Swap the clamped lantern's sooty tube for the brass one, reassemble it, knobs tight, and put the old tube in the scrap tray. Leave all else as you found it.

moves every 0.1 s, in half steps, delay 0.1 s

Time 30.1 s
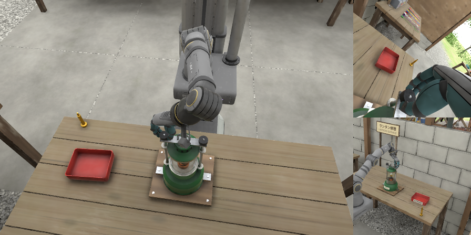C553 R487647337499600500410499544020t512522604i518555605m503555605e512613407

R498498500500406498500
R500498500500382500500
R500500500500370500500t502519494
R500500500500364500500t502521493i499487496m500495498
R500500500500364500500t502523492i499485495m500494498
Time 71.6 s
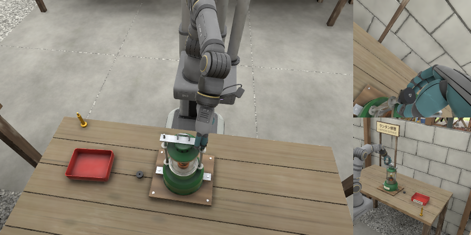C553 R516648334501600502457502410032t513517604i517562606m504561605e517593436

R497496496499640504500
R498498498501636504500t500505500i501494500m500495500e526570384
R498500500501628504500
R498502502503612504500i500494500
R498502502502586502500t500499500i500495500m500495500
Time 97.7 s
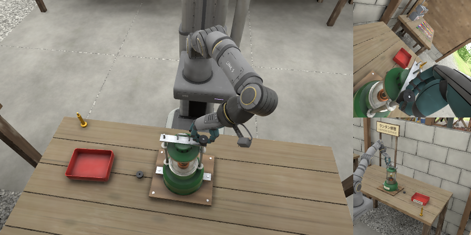C553 R516647333500600500402500518019t513523604i518555605m503554605e525613407

R498498500500392500500
R500498500500372500500
R500500500500364500500
R500500502500362500500
R500500502500362500500
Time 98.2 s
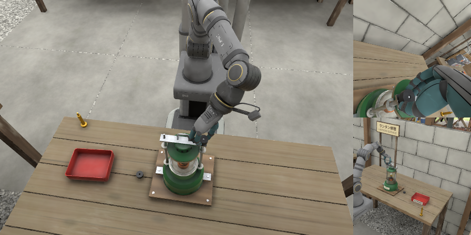C553 R516647333500600501424501435019t513522604i518555605m503553605e518596429

R500500502500364500500
R500500502500368500500
R498500500500368498500
R498500500500366498500e435514488
R498500500497364496500
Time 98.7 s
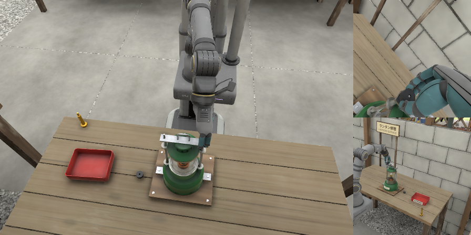C553 R516647333499600502511502401019t513523604i518556605m503554605e511594437

R498498500497362496500
R498498500499360496500
R498498500499360496500
R498498500501366496500
R496500501500376498500
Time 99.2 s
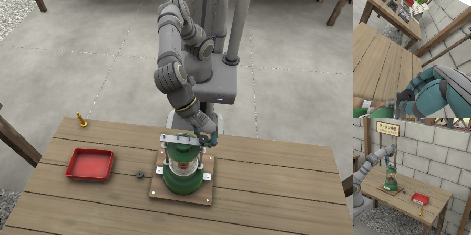C553 R517646334499600500590500457019t513523604i518555605m503554605e494608420

R496502501502398500500
R496504501502424500500t502520493i499486495
R498504502502452500500t501509498i500494499m500496499
Rt500499500i500501500m500501500
R498500502500504502500
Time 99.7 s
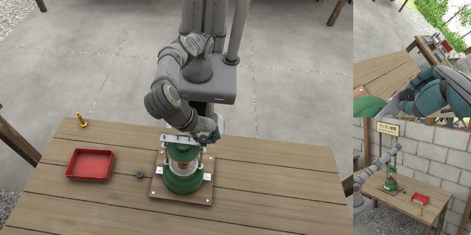C553 R516647334500600500600500509021t513522604i518556605m503555606e502625401

R498498500500530502500t500499500i500502500m500502500
R498498500500554500500t500498500i500502500m500502500
R500498502500584500500t500496500i500504500m500504500
R500500502500610498500i500504500m500506500
R500500502500626498500i500502500m500504500
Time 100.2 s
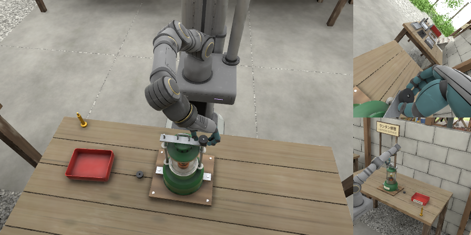C553 R516646333499600500594501467029t513518604i518561605m503559606e494611416

R500502500500632498500
R498502500500632500500
R498502500500632500500
R498500498498630500500
R498496498498630500500
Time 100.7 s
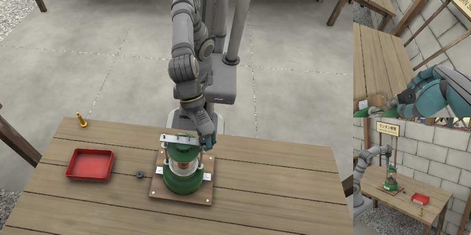C553 R516647334500600502527502404032t513517604i518561605m503561606e509594435

R500494498498630500500
R500494498496630501500
R499496496496632503500
R497496494496630503500t500504500i500496500m500495500
R495498495499626504500t500505500i500495500m500494500
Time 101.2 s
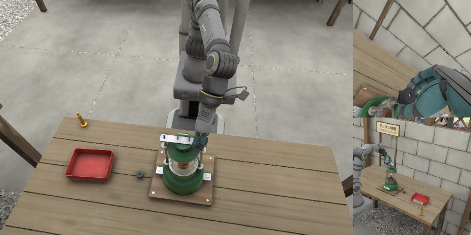C553 R517647334501600501445502417031t513517604i518561605m503561606e517593435

R497498496499612504500i500495500m500494500e513542415
R498500500501588504500t500504500i500495500m500495500
R498500500500560502500t500502499i500498499m500499499
R498500500500532502500t501512497i499493498m500497498
R500500500t502521493i499488496m501494497
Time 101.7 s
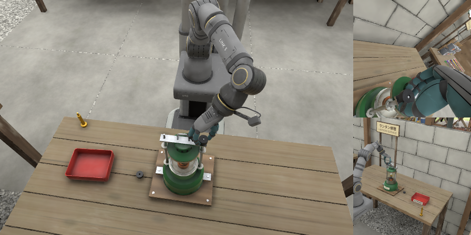C553 R516647333500600500404500471022t513521604i518556605m503555605e520601419

R500500500500504500500t502523492i499486495m501493497
Rt502523492i499485495m500492497
R498500500
Rt503521493
R498498500500482500500t502520494i500486496m501494498
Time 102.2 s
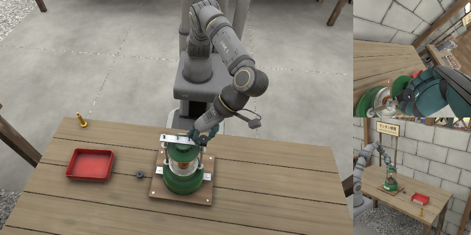C553 R516647333500600500404500473019t513523604i517555605m503554605e520602419

R498498500500456500500t502519494i500487496
R498496500500420500500
R500496500500390500500t501519494
R500496500500370500500m500496498
R500498502500364500500t496518494i499489496
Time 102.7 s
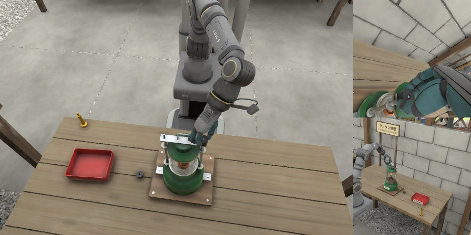C553 R517647333500600501434501425017t518524604i518554605m503554605e517595432

R498498502500364500500t494516495m501494498
R498496502498366500500t491514495i500488496e457498521
R496496501498364498500t488511496i500486496m501493498
R490496502498362498500t494510496i500491497m501493497
R488494502499358496500
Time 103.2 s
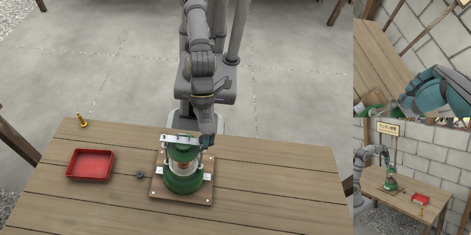C553 R518647333499600502527502404007t521532602i518548603m503555605e508595435

R484492501497358496500t494509497i499494498m501491497
R484490501499362496500
R484492499500368498500i499494498
R484496499500388498500t491503500i500492498m500493498
R483500497502416498500t491500501i500494499
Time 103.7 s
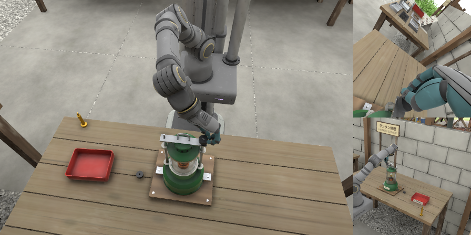C553 R518645334499600499595500469000t524541599i517547603m504551604e493611416

R486504498502446500500t490494503i500497500m500496499
R490504500t493486504i500505501m500503501
R490504502502488502500t496487504i500505501
R492504501t496486504i500505501m499503501
Rt497486504m499502501
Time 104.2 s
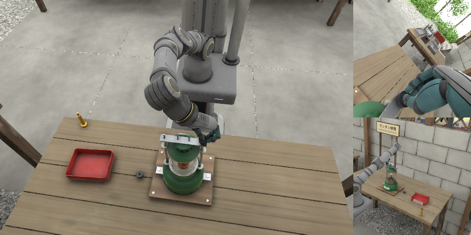C553 R516644334500600499600500493007t514533602i518553605m504553605e496619408

Rt497486504i500502501m500501500
Rt497486503i500499500m500499500
Rt498487503
Rt498485502i500501500m500502500
Rt500483500i500507500m500508500
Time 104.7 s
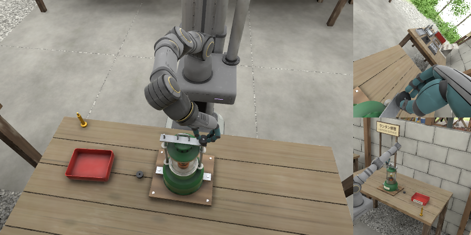C553 R516644334500600499600500493021t511520606i518554606m503553605e497619407

Ri500511500m500512500
Rt502498499i500511499
Rt501504499i500505499m500504499
Ri500501500
Ri500498501m500499500
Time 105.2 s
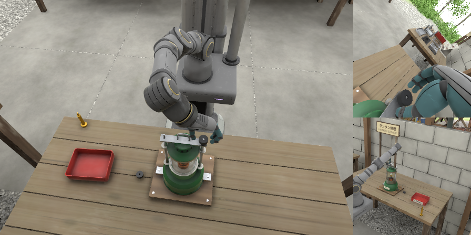C553 R516645334500600500600500493038t512514605i518565605m503564605e496619407

R500506500i500498500
R498512500t500501500i500499500
R498512500
hold
hold
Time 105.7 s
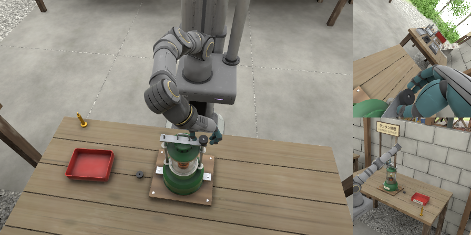C553 R516647334500600500600500493035t513515604i518563605m503563605e496619408

hold
R500498500500528500500t500502500i500498500m500498500
R500498500500558500500t500506499i500496499
R500498502500596500500t500501500i500499500
R500500502500622500500
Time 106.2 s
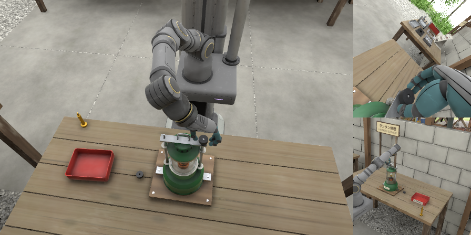C553 R516646333499600500594501466030t513519604i518561605m503562605e493611417

R500502500500640500500
R498502500500646500500
R498502498498644500500
R498498498496640501500
R498496498496636501500
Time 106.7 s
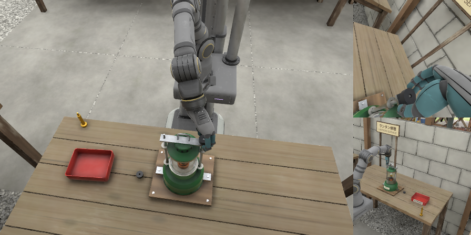C553 R516647334499600502519502402032t513517604i518562605m503561605e509594436

R500494498496634501500
R500494498496636501500
R497496496498642502500
R495496495499646504500
R497496494499650504500i500499500m500499500
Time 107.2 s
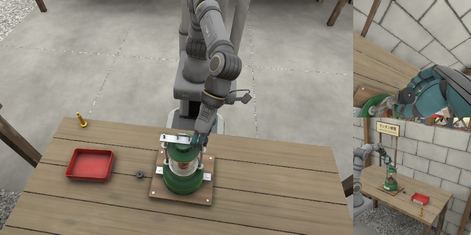C553 R516647334502600501427502431032t513517604i518562605m503561605e517596430

R497498496499644506500t500504500i500495500m500495500
R500498500501638504500
R500500502501614504500t500505500i500495500m500495500
R500500502503586504500t500499500i500495500m500495500
R501502504502554502500t501504499i500498499m500499499
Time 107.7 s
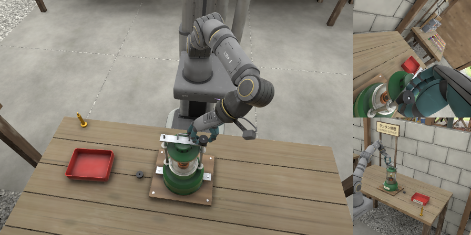C553 R516646333500600499401501516024t512519605i518556605m503555605e525612407

Rt501512497i500494498m500498499
Rt502521494i499489496m500495497
hold
Rt502520494i499487496m501493498
Rt502520493i499487495
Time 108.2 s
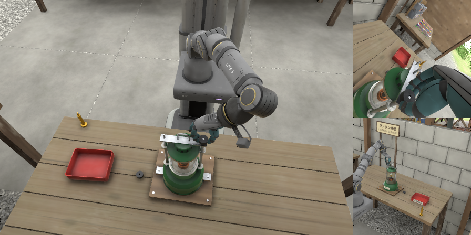C553 R516647333500600500404500528019t513523604i518554605m503555604e526617403

R498498502500494500500t501521493i499486495m501492497
R498498500500470500500t501520494i499487496e482462529
R498498502500440500500
R500496502500402500500t501519494i500488496m500493498
R500496502500376500500t500518494m500494498
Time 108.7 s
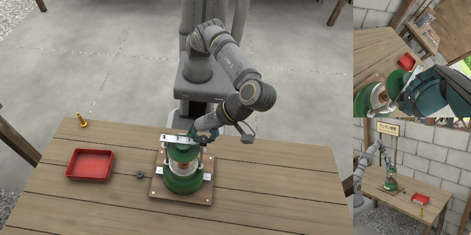C553 R516647333500600500400500500019t515522604i517553605m504554604e522608411

R500496502500360500500i500489496
R501498504500352500500t495518494
R503498506500350500500t491517494
R497498509500352500500t490513496i500491497m501494498
R495496509498356500500t493512496m501495498
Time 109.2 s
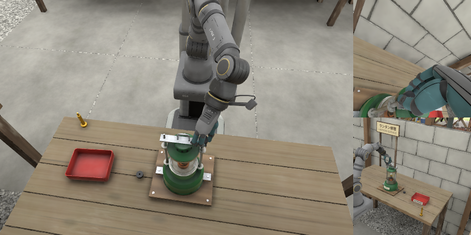C553 R517647332501600502450502413010t523531602i518552604m503556605e516594434

R491496507496360501500e455496525
R487494506496360501500
R486494504498356498500t492504499i499493498m500493498
R486492504497352496500t492504499i499491498m500491498
R484492503497352496500
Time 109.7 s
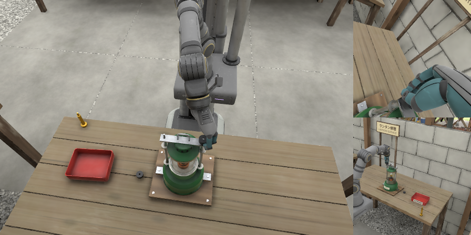C553 R518647334499600502550502413000t523540599i518548604m503553605e503597432

R484492501497358496500i499492498m500492498
R484494501497368496500t491496502i500494498
R482496501500394498500t491492504i500496499m500496499
R482502499500424498500t491490505i500497500
R483500497500456500500t490489505i500498500
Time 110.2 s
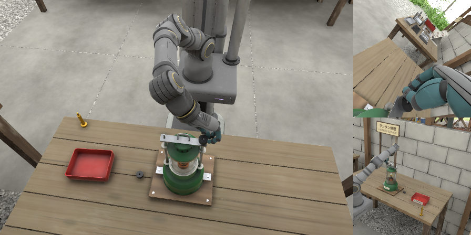C553 R518645334500600500599500483000t523542599i518548605m503551605e494615412

R487498494t490489505i500499500m501497500
Rt490488504
Ri500500499m501497499
hold
R491504491500500500500t490493503m500496498
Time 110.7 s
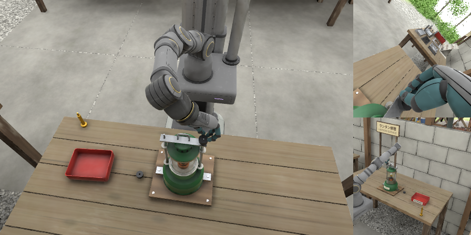C553 R517644335500600500600500492004t523535602i518549605m504553607e496618408

hold
Rt490494502
Ri500500501
Rt491495501i500501500m500496498
Rt491492502i500506501m500501499
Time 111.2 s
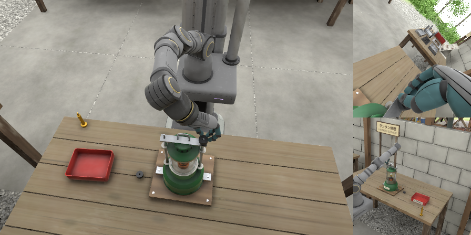C553 R517644335500600500600500493009t522531603i518549605m504554607e496619408

Rt491487502i500511501m500506499
Rt493488501i500512501m500508499
Rt495489500i499510500m499508499
Rm500504499
Rt499498500i500502500
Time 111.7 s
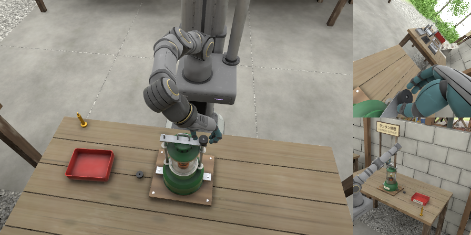C553 R516645334500600500600500492035t513516605i518563606m503563605e496619407

hold
R500502500i500499500
R500508500
R500512500
hold
hold
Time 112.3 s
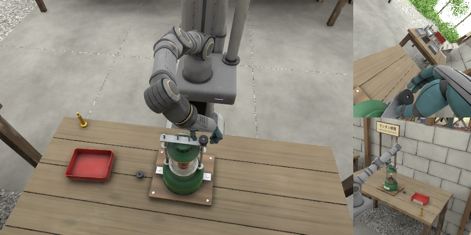C553 R516646334500600500600500492035t512515605i518563606m504563605e496619408

hold
hold
R498500500500526500500t500502500i500499500m500498501
R498498500500558500500
R500498502500596500500m500499500
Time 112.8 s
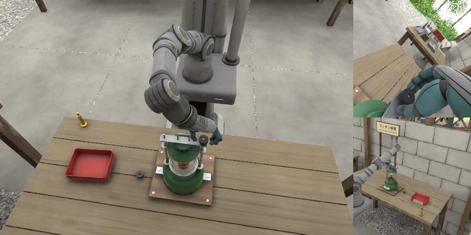C553 R516647333500600500598500480033t512516605i518562606m504562606e494615412

R500498502500622500500
R500502500500640500500i500499500
R498502500500646500500
R498502498498644500500
R498498498498640500500
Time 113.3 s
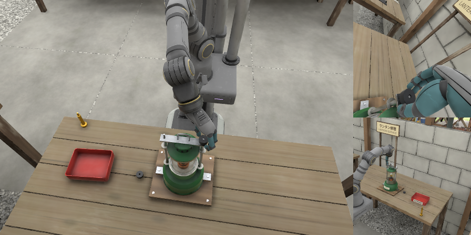C553 R516647334499600502539502408032t512517605i518561606m504562605e505596434

R498496498496636501500
R500494498496634501500
R500494498496636501500
R497496496498642502500
R495496495499646504500
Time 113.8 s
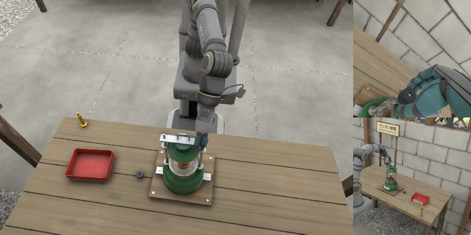C553 R516647334502600502444502417032t512517605i518561606m504562605e517594434

R495496495499650504500t500502499i500498499
R497498496499646506500t500506499i500494499m500495500e527574378
R500498500501638504500i500495500
R500500502501614504500t500502500
R500502502502586502500t500499500i500496500m500495500
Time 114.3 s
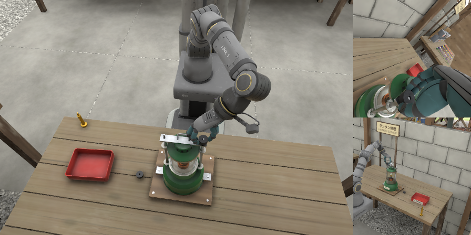C553 R516646333501600499400501504024t512520604i517556605m504557605e522608410

R501502504502554502500m500495500
R501502504502528502500t501507499i500496499m500499500
Rt502516496i500492497m500497498
R500500502t502524492i499487495m500495497
Ri499486495m500493497
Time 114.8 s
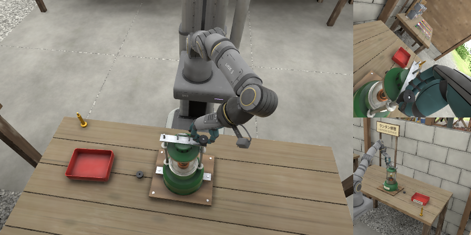C553 R516647333500600500404500528020t513523604i518554605m504555605e526617403

Rt502522492i499485495m500492497
R498498502500494500500t501521493
R498498502500470500500t501520494i499486496m500493498
R498498502500440500500t501519494
R498496502500402498500i500487496m500494498
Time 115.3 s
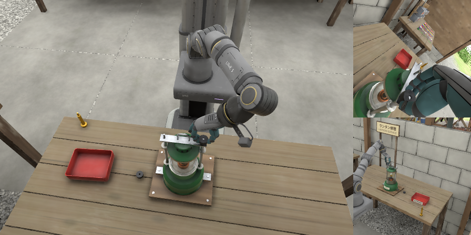C553 R516647333500600500402500520019t514523604i517554605m503555605e525615405

R500496502502376498500t499518494
R500496502500358500500t497518494
R501498504500352500500t494517494i499488495m501496498
R499498508500350500500t492515495i499491497m501494498
R498496511500352500500t495514495m501496498
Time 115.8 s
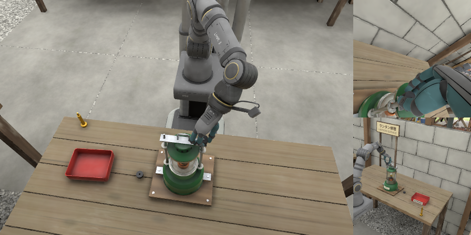C553 R517647332501600501433502426011t522529602i518551605m503555605e517595431

R496496511498356500500
R489494508496360501500e456498527
R487494506496360501500t492504499
R486492504498356498500
R486490504497354496500t492503500i499491497m500491498
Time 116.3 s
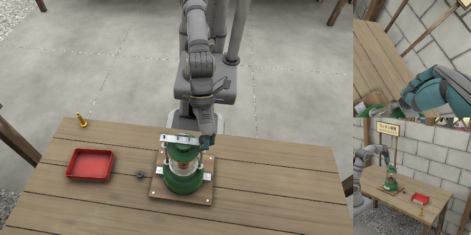C553 R518647333499600502530502405000t523540599i518548604m504554604e507595435

R484492503497352496500
R484494501497358496500t492498502i499493498m500494499
R482494501497368496500t491493503i499495498m500496499
R482496501500394498500t491491504i499496499m500497500
R483502497500424498500t491490505i500497500
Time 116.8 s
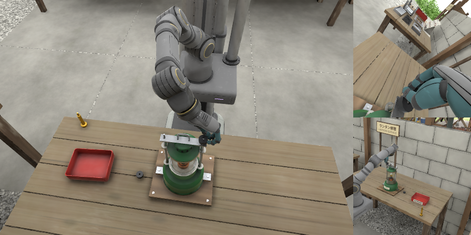C553 R518645334500600500596500473000t523543598i518548604m503551605e494612415

R483500497500456500500t490489505i500498500m500498500
R485498494t490488505i500498500
R487498494t489488504i500499499
Rm500497499
hold
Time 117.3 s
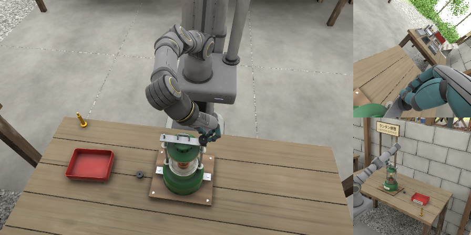C553 R517644335500600500600500492003t523536602i518549605m503553606e496618408

R491504491500500500500t490493503i500499500
hold
Rm500497499
R493504491
hold
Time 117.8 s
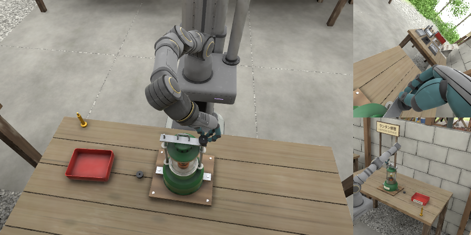C553 R517644335500600500600500493005t523534603i518549605m503554607e497619408

Rt491494502i499500500
Rt491490501i500506500m500501499
R493506493t490486501i500512500m500507499
Rt492487500i500514500m500510499
Rt495487500i500512500
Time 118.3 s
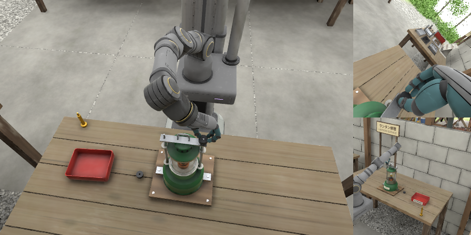C553 R516644334500600500600500492020t516524604i518556605m503557606e497619407

Rt497491500i500505500
Rt499497500
hold
R498502500t501502500
R500508500i500499500
R500512500
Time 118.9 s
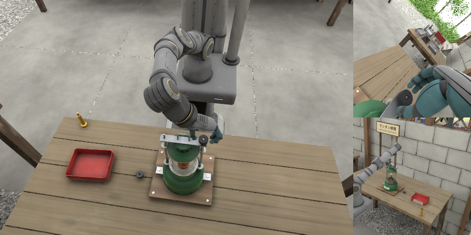C553 R516645334500600500600500492036t513515604i518564605m503563605e496619408

hold
hold
R498500500
hold
hold
R498498500500526500500t500502500i500499500
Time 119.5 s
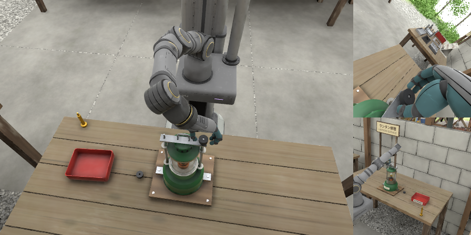C553 R516647334500600500600500492035t513516604i518563605m503563605e496619408

R500498500500558500500t500510498i499494499m501497499
R500498502500596500500t500503500i500498500m501499500
R500500502500622500500t501511498i500493499m500496499
R500502500500640500500t500496501i500502501m500500501
R498502500500646500500t500495501
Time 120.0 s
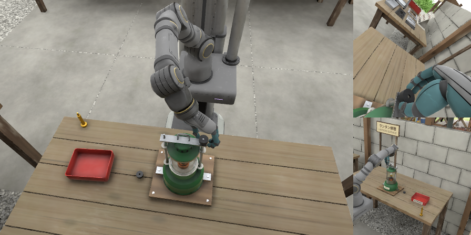C553 R516646334499600501573501432025t513522604i518558605m503561604e497602427

R498502498498644500500t499493501i500504501
R498500498498638500500t500497500i500502500
R500496498496634501500
R500496498496634501500t500501500
R499496496498636502500
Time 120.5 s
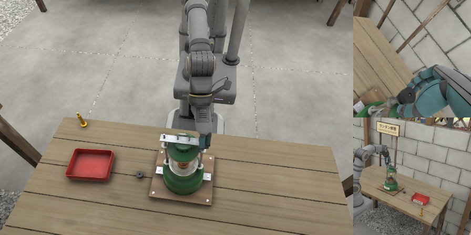C553 R516647334501600502480502402033t513516604i518562605m504562605e515593437

R499496494498642502500
R497496494499646504500
R497496496499650504500t500501500i500499500m500499500
R498498498499644504500t500505500i500494500m500495500e527572378
R500500498501636504500
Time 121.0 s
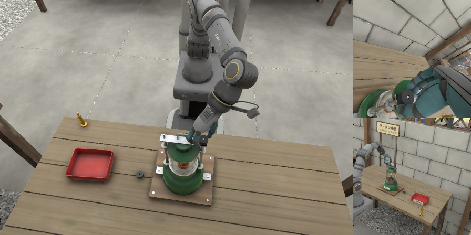C553 R516646333502600500405502468030t513518605i518560606m504561606e520601420

R500502500503614504500t500505500i500494500m500494500
R500504502503588504500t500500499i500495500m500494500
R501504504503554504500t501507498i500496499m500498499
R501502504502528502500t501515496i500492497m500497498
Rt502524493i499488495m500494497
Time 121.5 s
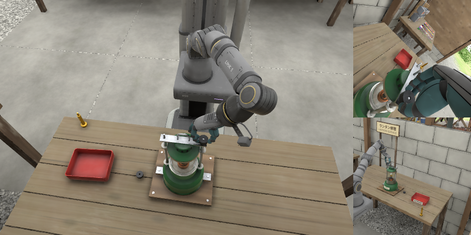C553 R516646333500600500404500527021t513521604i518554605m504555605e526616404

Rt502520494i499489496m500495497
Rt502521493i499488496m500494497
Rt501521492i499487495m500493497
R498500502500494500500t501520493
R498500502500470500500t501519494i499488496m500494498
